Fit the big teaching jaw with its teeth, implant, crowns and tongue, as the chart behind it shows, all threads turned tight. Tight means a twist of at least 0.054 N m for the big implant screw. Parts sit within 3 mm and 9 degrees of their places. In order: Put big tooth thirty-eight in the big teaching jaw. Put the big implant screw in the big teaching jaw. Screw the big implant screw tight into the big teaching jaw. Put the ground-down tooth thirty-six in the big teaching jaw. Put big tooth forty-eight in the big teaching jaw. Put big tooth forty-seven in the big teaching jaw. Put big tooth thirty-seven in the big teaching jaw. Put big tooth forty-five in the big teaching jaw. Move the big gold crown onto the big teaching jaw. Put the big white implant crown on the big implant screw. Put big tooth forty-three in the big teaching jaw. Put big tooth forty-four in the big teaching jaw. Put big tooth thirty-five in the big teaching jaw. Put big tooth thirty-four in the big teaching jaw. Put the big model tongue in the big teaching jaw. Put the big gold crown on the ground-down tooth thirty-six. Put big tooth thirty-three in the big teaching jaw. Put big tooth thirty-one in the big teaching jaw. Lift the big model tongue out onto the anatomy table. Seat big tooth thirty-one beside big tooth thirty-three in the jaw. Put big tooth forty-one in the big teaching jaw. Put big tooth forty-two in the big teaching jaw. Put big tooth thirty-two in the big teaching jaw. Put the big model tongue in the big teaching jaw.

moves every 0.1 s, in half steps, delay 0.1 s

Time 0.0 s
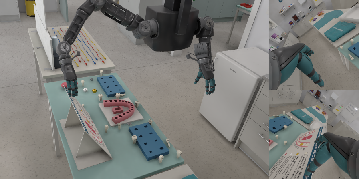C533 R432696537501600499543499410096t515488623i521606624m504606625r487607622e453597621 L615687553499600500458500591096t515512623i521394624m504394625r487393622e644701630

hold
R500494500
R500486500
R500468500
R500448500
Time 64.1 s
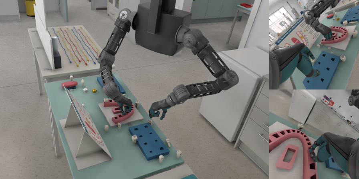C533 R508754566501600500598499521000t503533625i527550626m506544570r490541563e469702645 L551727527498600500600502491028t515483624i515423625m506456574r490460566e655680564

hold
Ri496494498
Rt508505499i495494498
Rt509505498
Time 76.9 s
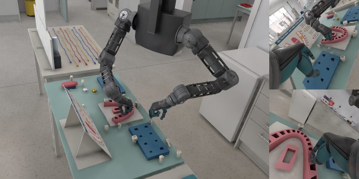C533 R508755567501600500598499521008t513526625i517554626m506544570r490541563e469702645 L551727527498600500600502491028t515483624i515423625m506456574r490460566e655680564

Rt495499500i504504500
Rt489502500i509500500
Rt487506500i512495500
Rt491507500i508493500
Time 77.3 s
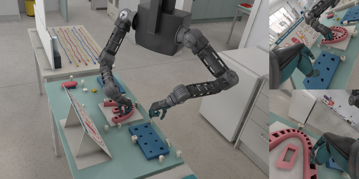C533 R508755566501600500598499521012t510525625i521559626m506544570r490541563e469702645 L551727527498600500600502491028t515483624i515423625m506456574r490460566e655680564

Rt498508500i502493499
Rt505509500i496491498
Rt509510499i494490497
Rt509506500i495493498
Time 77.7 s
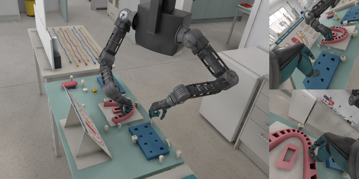C533 R508755566501600500598499521000t503533625i527550625m506544570r490541563e469702645 L551727527498600500600502491028t515483624i515423625m506456574r490460566e655680564

Rt509505499i496494498
hold
Rt510505499i496495498
Rt511506498i495495497
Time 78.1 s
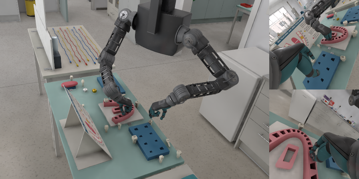C533 R508755566501600500598499521000t504533624i524550626m506544570r490541563e469702645 L551727527498600500600502491028t515483624i515423625m506456574r490460566e655680564

Rt512506498
Rt513507498i496494497
Rt514509499
hold
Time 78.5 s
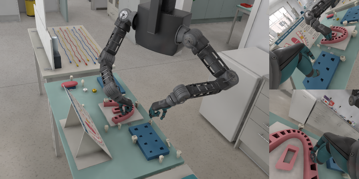C533 R508755567501600500598498521004t504529624i518550625m506544570r490541563e469702645 L551727527498600500600502491028t515483624i515423625m506456574r490460566e655680564

Rt512509499i500496498
Rt511504500i499502500
Rt511497501i498509501
Rt511496501i498509501
Ri499507500
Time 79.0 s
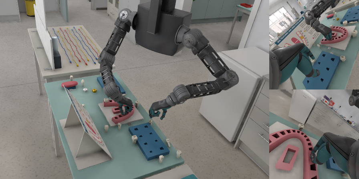C533 R508755567501600500598499521008t509526625i517553626m506544570r490541563e469702645 L551727527498600500600502491028t515483624i515423625m506456574r490460566e655680564

Rt501498500
hold
hold
Rt500502500i500502500m500500501
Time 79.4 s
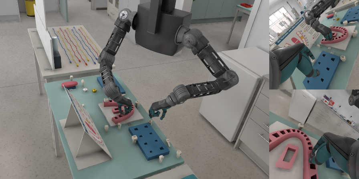C533 R508755566501600500598499521013t515524625i516559626m506544570r490541563e469702645 L551727527498600500600502491028t515483624i515423625m506456574r490460566e655680564

Rt500505500i499506500m500500502r500499503
Ri499506500m500500502
Rt499501500i499507500m500500502
Rt500499499r500500501
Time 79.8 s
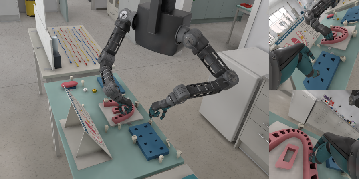C533 R508755566501600500598499521012t515527625i515564626m506544573r490540565e469702645 L551727527498600500600502491028t515483624i515423625m506456574r490460566e655680564

R500498500m500499501
R500492500t500499499m500499501
R500486500t500499500
R500482500
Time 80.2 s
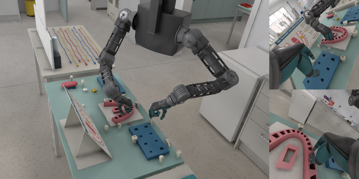C533 R508754566501600500598499521015t515526624i515568626m506543574r490540566e469702645 L551727527498600500600502491028t515483624i515423625m506456574r490460566e655680564

R500482500e487494500
R500488500e488494499
hold
hold
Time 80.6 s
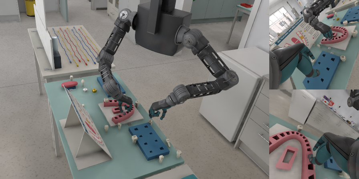C533 R508751567501600500598499521015t515525624i515568626m506543574r490540566e467701644 L551727527498600500600502491028t515483624i515423625m506456574r490460566e655680564

R500500500
Ri500501500
Rt500496501i500506501m499500504
Rt500485502i500518501m499505522
Rt500473501i506529500m498528543
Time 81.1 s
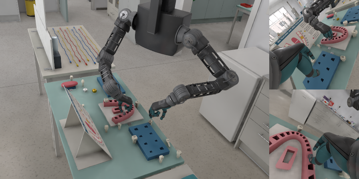C533 R508751567501600500598499521024t515520625i515575627m506543582r490540566e467701644 L551727527498600500600502491028t515483624i515423625m506456574r490460566e655680564

Rt500469498i508530498m497552544
Rt500477497i506520497m499555526
Ri504509498m503532507
Rm503516500
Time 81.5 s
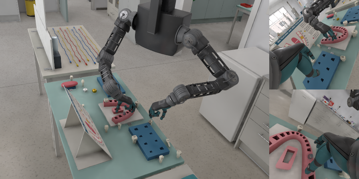C533 R508751567501600500598499521096t515489623i522604625m504600626r490540566e467701644 L551727527498600500600502491028t515483624i515423625m506456574r490460566e655680564

hold
hold
Rt500510501i500495501m500494499
Rt500516501i500488501m500489499
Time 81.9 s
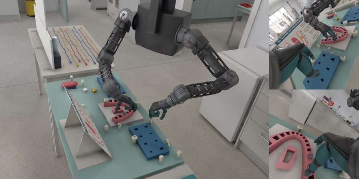C533 R508751567501600500598499521096t515490624i524604625m506604625r490540566e467701644 L551727527498600500600502491028t515483624i515423625m506456574r490460566e655680564

Rt500515501i500486501m500488500
Rt500512500i500489500m500487500
Rt500513500i500489500m500487501
Rt500514500i500489500m500488500
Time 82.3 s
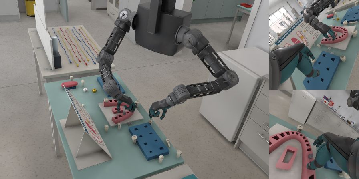C533 R508751567501600500598499521068t515507624i524590626m506589625r490540566e467701644 L551727527498600500600502491028t515483624i515423625m506456574r490460566e655680564

Rt500513500i500489500m500488500
Rt500510500i500489500m500488500
Rt500507500i500488500m500489500
Rt500502499i500497499m500498499
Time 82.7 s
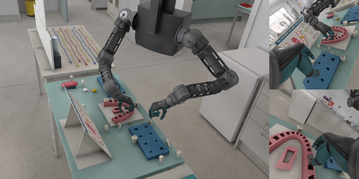C533 R508751567501600500598499521037t515522625i524575626m506574625r490540566e467701644 L551727527498600500600502491028t515483624i515423625m506456574r490460566e655680564

Rt500502500i500496500m500497500
Rt500504499i500497499m500497499
Rt500501500i500497500m500497500
Rt501504499i500498499m500498499
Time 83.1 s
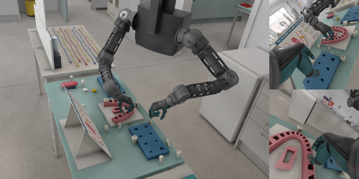C533 R508751567501600500598499521028t515526624i524569625m506569625r490540566e467701644 L551727527498600500600502491028t515483624i515423625m506456574r490460566e655680564

R500500500500498500500t500498500i500501500m500501500
R500500500500486500500t500503500i500499500m500499500r500500499
R502502499500470500500t501507499i500497500m500497500r500500497e493478472
R502502499498456501500t501510498i499495499m500495499e489466456
R497502499498446501500t500496501i500501501m500501501r500500502e486456446
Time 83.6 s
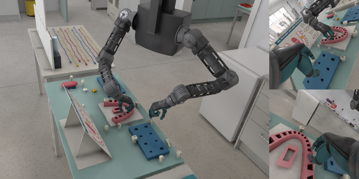C533 R508751566501600500594499535021t516531623i524567625m506567624r490540564e465697639 L551727527498600500600502491028t515483624i515423625m506456574r490460566e655679564

R498504501500440500500r500500503
R500504500500440500500e503456445
R503504501500438500500
R497502499500436500500e514454448
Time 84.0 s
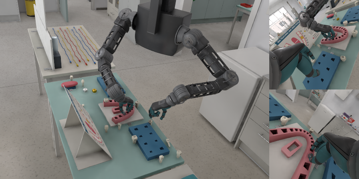C533 R508752567501600499570500571028t515526624i524568626m506568625r490540566e466688628 L551727527498600500600502491028t515483624i515423625m506456574r490460566e655680564

R500506500500438500500
R498508501500446500500e520468463
R501512502500464500500e512478476
R498510501500484500500t500506500i500494500m500495500e506486486
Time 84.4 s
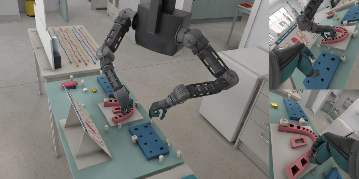C533 R508753567502600499538500593028t515525625i524568626m506568625r490540566e469683621 L551727527498600500600502491028t515483624i515423625m506456574r490460566e655679564

Re504496494
R500502500t500506500i500493500m500494500
R502502499500500500500t500500499i500493500m500494500
Rt500499500i500493500m500494500
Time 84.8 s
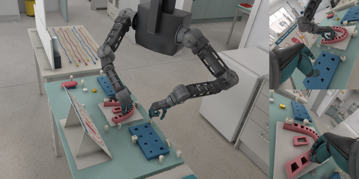C533 R508755567502600499531500595018t515529625i524562626m506563626r490540566e470681619 L551727527498600500600502491028t515483624i515423625m506456574r490460566e655679564

R501500502i500493500m500494500
Ri500493499m500494499
Ri500498499m500494500
Rm500495500
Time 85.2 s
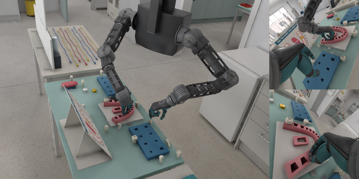C533 R508755567502600500531500595013t515527625i524555626m506555625r490540566e470681619 L551727527498600500600502491028t515483624i515423625m506456574r490460566e655679564

Rt500509498i499494498m500499499r500500499
Rt501515496i498491497m500497497r500500497
Ri498491497
Rt502514496i497491497m500496498r500500497
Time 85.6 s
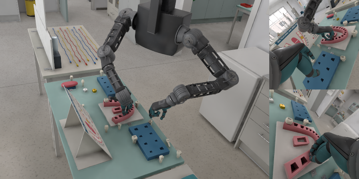C533 R508755567502600499531500595009t515529624i525555626m506553625r490540565e470681619 L551727527498600500600502491028t515483624i515423625m506456574r490460566e655679564

Rt502513497i497490497r500500497
hold
Rr500500497
hold
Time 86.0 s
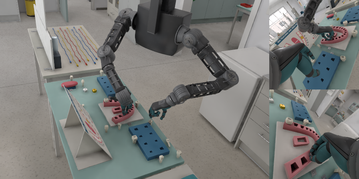C533 R508755567502600500531500595008t515530625i524554626m506552624r490540561e470681619 L551727527498600500600502491028t515483624i515423625m506456574r490460566e655679564

R500500500500502500500r500501497
R500500500500512500500e491496500
R500502500500524500500e481492503
R502502499500536500500m499498499r500501498
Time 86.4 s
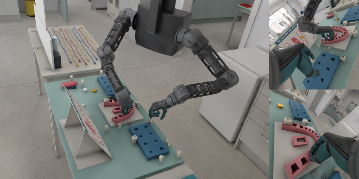C533 R508755567502600500539500592008t514530625i524554626m506552624r490541558e468680619 L551727527498600500600502491028t515483624i515423625m506456574r490460566e655679564

R503502501500546500500
R503502501500552500500t505513496r500501499
R503502501500554500500t506515496i498490496m500496498r500501499
R503502501500552500500t507517495i498490496m500495498
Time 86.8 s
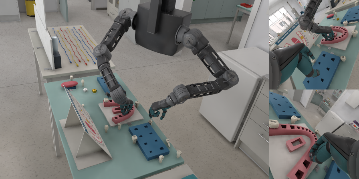C533 R508755567501600500565500576008t511530624i524553626m506553625r490542556e464681623 L551727527498600500600502491028t515483624i515423625m506456574r490460566e655679564

R503502501502552499500t509518495i497489496
R503500501501552497500
R503500501499550498500t512518495m500494497
R503502501500538500500t514518495
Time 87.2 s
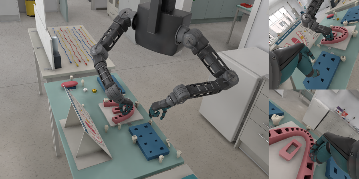C533 R508755566501600500591499542006t508531624i524552626m506552625r490543555e456685633 L551727527498600500600502491028t515483624i515423625m506456574r490460566e655679564

R500500500500526500500
R501500502500520500500t516519494i497490495
R501500502500498500500
hold
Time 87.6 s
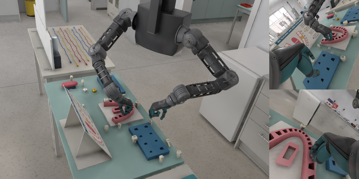C533 R508755566501600500596499529005t508532624i524552626m506552624r490543555e454686636 L551727527498600500600502491028t515483624i515423625m506456574r490460566e655679564

hold
Rt515517495i496488495m499496498
hold
hold
R501500502500504500500
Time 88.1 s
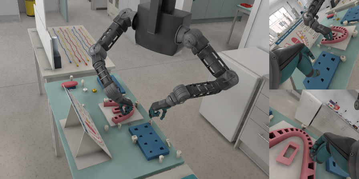C533 R508755566501600500594499533005t508532624i523553626m505552624r490543555e455686635 L551727527498600500600502491028t515483624i515423625m506456574r490460566e655679564

R502500504500508500500
R502500504500516500500
R500500504500524500500i497486494m500497499
R501500506500528500500
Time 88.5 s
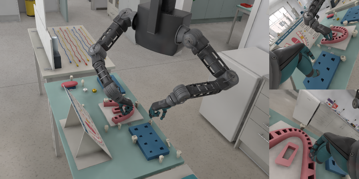C533 R508755566501600500597499525005t509532624i523553626m505550623r490543555e453687637 L551727526498600500600502491028t515483624i515423625m506456574r490460566e655679564

R501500506500528500500
R501500506500526500500
R502500508500526500500
R501500506500526500500
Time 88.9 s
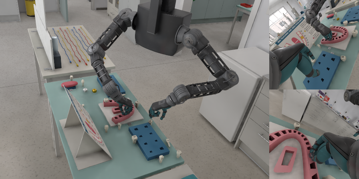C533 R508755566501600499600499507004t508532624i524552626m505550624r490543555e451688641 L551727526498600500600502491028t515483624i515423625m506456574r490460566e655679564

R501500506502524499500
R501500506502520499500
R501500506500516500500
R501500506501510502500
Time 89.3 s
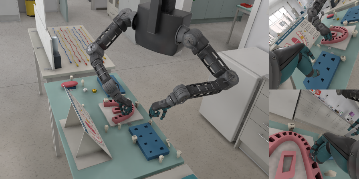C533 R508755566502600500599498489003t506533623i524551625m505551624r490543555e449689646 L551727526498600500600502491028t515483624i515423625m506456574r490460566e655679564

hold
hold
R500500509
R499500503500500500500
hold
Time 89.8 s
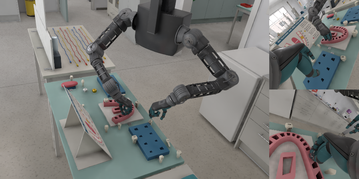C533 R508755565501600500599499485003t506533623i524551625m505550624r490543555e449689646 L551727526498600500600502491028t515483624i515423625m506456574r490460566e655679564

R500500504
hold
R501500502500500500500
hold
hold
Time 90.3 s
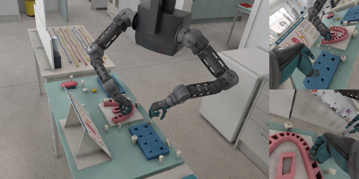C533 R508755565502600499599498485003t507533623i524552625m505549624r490543555e449689646 L551727526498600500600502491028t515483624i515423625m506456574r490460566e655679564

Ri496487494m500498498
hold
Rt509509498i498493497m500499499
Rt500501500i501499500m500501501
Rt500498500i501502500m500503501
Rt501496500i501504500m500506501
Rt504490500i501516500m500516501r500499503
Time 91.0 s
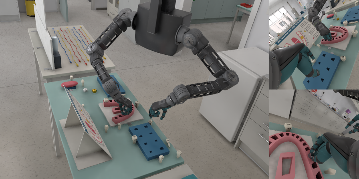C533 R509755565502600499599498485005t506531623i524553626m505549623r490543555e449689646 L551727527498600500600502491028t515483624i515423625m506456574r490460566e655679564

Rt508488501i500514500m500517502r500498506
Rt509491501m501513502r500497507
Rt505500500r500499506
Rt502505500r500500504
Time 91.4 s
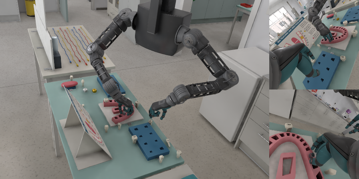C533 R509755565502600500599498485033t514519624i524568626m506567625r490540562e449689646 L551727527498600500600502491028t515483624i515423625m506456574r490460566e655679564

Rr500500503
R499496503t500503500
R499488507
R499476507501498502500
